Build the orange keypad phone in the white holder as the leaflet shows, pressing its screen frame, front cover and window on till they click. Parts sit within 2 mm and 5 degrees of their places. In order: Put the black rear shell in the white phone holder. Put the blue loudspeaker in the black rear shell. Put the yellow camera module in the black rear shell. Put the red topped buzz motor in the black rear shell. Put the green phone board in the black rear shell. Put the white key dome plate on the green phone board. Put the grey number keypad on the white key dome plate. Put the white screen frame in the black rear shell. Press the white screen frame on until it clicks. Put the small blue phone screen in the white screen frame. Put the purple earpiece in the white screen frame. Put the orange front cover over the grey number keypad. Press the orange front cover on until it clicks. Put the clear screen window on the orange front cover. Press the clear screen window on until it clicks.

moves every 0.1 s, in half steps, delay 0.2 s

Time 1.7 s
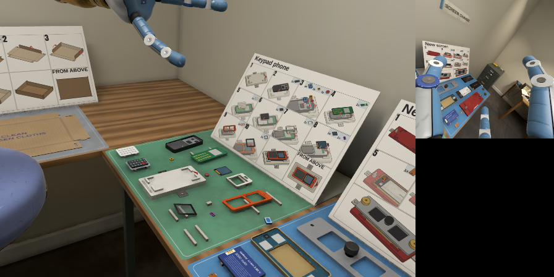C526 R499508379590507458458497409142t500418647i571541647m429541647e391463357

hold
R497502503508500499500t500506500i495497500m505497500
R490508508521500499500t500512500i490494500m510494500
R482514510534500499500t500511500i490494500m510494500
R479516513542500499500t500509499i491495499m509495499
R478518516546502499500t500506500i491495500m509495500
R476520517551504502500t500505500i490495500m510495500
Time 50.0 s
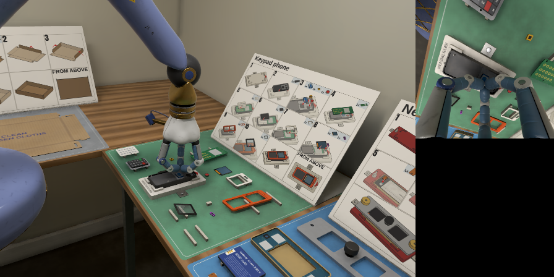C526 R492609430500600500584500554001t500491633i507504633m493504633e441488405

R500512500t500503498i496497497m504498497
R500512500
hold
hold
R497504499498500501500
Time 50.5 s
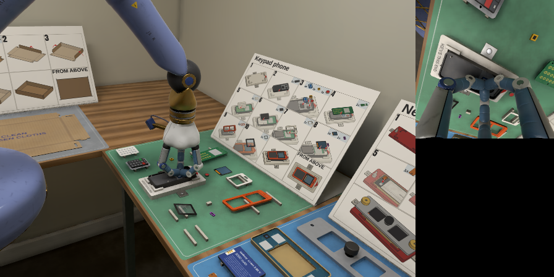C526 R492612430500600501584500554000t500492633i507504633m493504633e442489406

hold
R497504499
Rt500504498i495497497m505497497
R497500499
hold
R497502499
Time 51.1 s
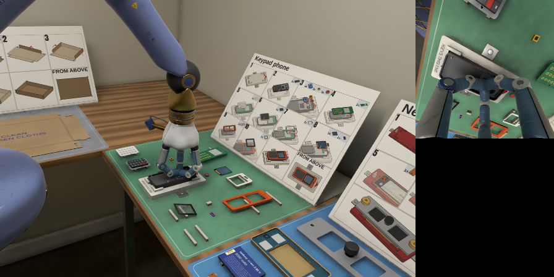C526 R492612430500600500584500554000t500492633i507504633m493504633e441489406

hold
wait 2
R500498500
R500490500
R500484500
R499478498
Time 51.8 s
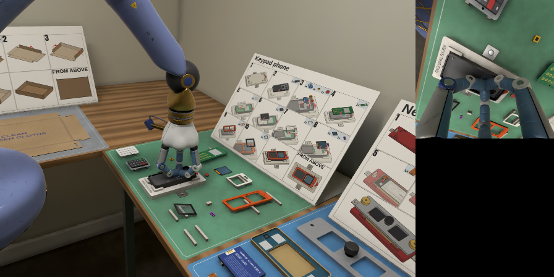C526 R492612429500600500584501554000t500492633i507504633m493504633e441489406

R499476498
R500476500t500503498i496497497
R500480500
R500484500
R500490500m504498497
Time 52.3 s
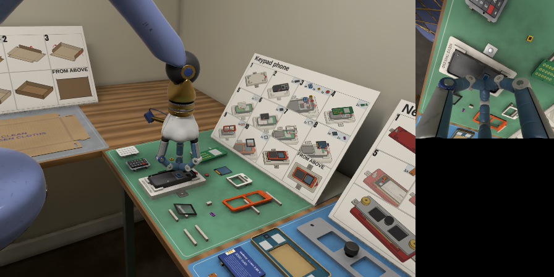C526 R491606429500600500584500554000t500492633i507504634m493504633e438486404

R500496500
hold
hold
R493500523500506500500t500502498i497498497m503498497
R488500551500514500500t500498499i501500498m499501498
R482500572500520500500t500493499i506503499m495503499
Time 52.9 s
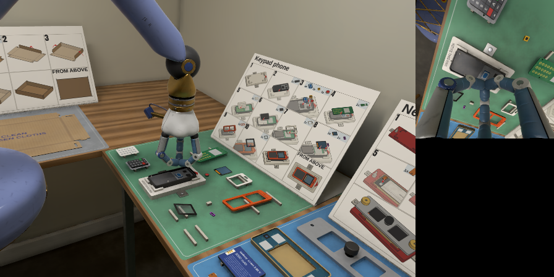C526 R491604430500600500584500554000t500492633i507504634m493504633e438485405

R479500581500522500500t500492500i507504500m493504500
R477504582500522500500
R480512577502524499500e481524549
R484522560502520499500e487528542
R490528539502516499500
